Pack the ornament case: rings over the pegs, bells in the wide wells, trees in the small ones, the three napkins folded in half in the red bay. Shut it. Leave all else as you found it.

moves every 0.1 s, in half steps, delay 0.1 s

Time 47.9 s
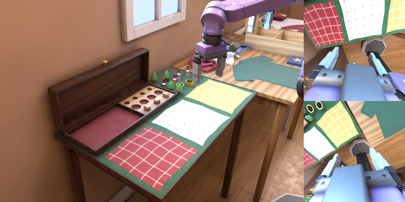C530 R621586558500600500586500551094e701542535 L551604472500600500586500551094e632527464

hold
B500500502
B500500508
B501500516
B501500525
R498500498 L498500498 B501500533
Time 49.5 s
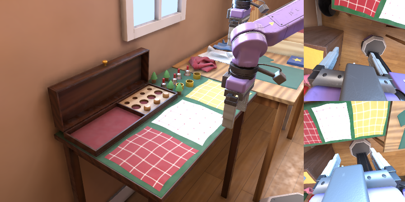C530 R583586514500600500553500585094e666543532 L561604406500600500553500584094e635527438

B503500584
L502498498 B503500585
B502500585
B502500583
B503500581
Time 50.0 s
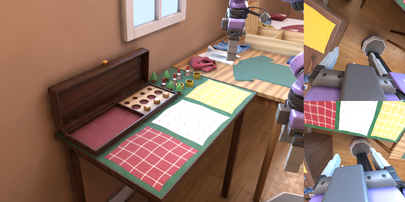C530 R571586474500600500522500598094e642543517 L587604364500600500522500598094e647527418

B503500578
L500500502 B503500575
B503500570
B502500565
L500500502 B502500559
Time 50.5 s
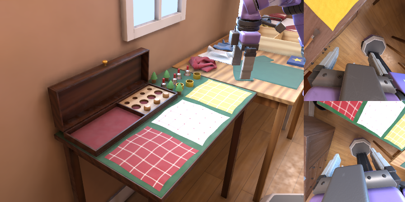C530 R571586441500600500495500600094e627543502 L616604340500600500495500600094e659527408

B502500553
B502500546
L498500502 B501500539
R500500504 B501500532
B501500524
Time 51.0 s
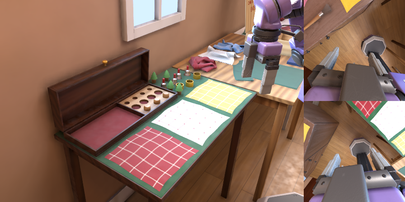C530 R575586423500600500479500598094e622543492 L635605329500600500479500598094e667527404

L498498502 B501500516
R498500504 B500500507
B504500502
B513500499
B525500500
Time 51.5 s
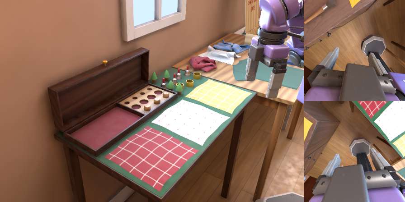C530 R575585418500600500475500597094e618542489 L638604327499600500476500597094e667527402

B536500500
B546500501
B554500501
B560500501
B565500501
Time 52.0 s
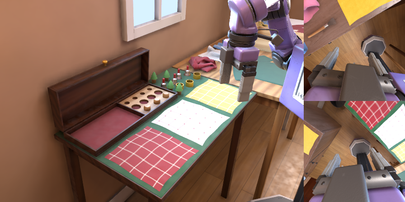C530 R550585412500600500475500597094e594542482 L613604321500600500476500597094e643527396

B567500501
B567500501
B564500500
B559500500
B553500500
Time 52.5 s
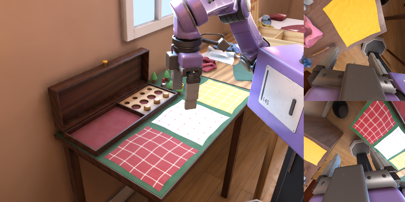C530 R516586403500600500475500597094e560542474 L579605312500600500475500597094e609527388

L504498502 B544500501
B534500500
B523500500
B512500500
B503500497
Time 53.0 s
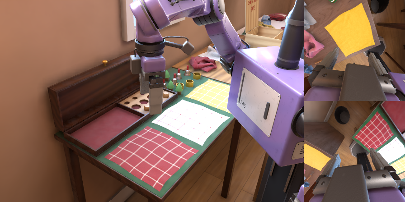C530 R500586399501600500475500597094e544542469 L563605308500600500475500597094e594527384

B500500488
B500500476
L496500502 B501500465
R494502503 B502500456
B503500448
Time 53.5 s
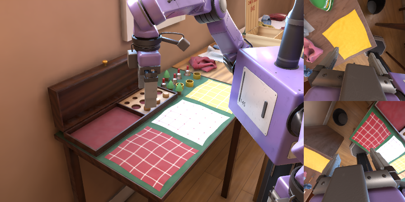C530 R496586410500600500484500599094e547542476 L551605313500600500484500599094e588527386

L500498502 B503500440
R502498502 L500498502 B503500433
B504500427
B504500423
L498500502 B504500421
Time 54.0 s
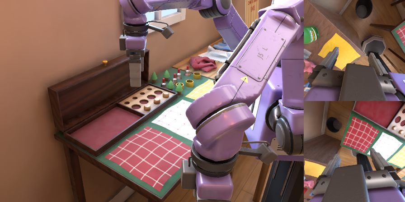C530 R490585440500600500510500600094e555542492 L518604333500600500510500600094e572527394

R500500502 B504500419
B504500419
B503500420
B503500424
B504500428
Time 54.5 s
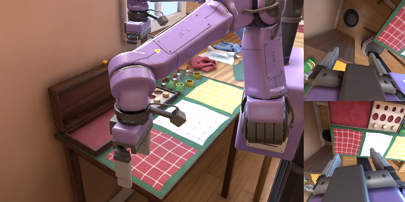C530 R492586477500600500538500592094e570542507 L488604366500600500538500592094e557527409

B504500434
B503500441
B502500449
B502500458
R500498496 L502500496 B502500467
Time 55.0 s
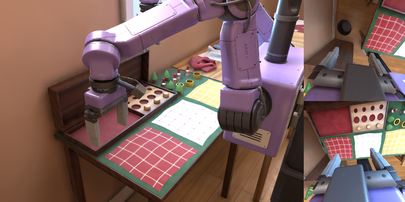C530 R500586502500600500557500582094e582542515 L473604394500600500557500582094e549527421

B501500478
B500500489
R500500496 L502500496
hold
R500500498
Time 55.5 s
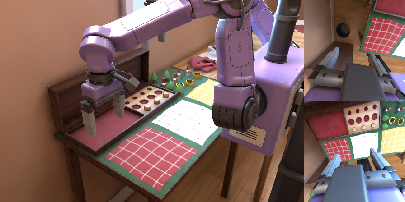C530 R503585506500600500560500580094e585542516 L471604400500600500560500580094e548527424

hold
hold
hold
hold
R507508511500500500460
R516516524500500500460
